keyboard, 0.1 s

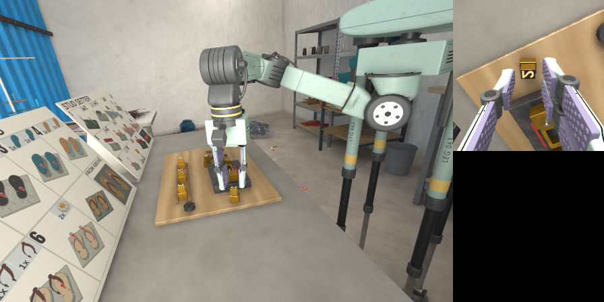R -9 253 451, 0 100 0, -97 0 24, 30. Base. Camera 324, -3 37 93, 100 9 0

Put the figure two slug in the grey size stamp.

> f4
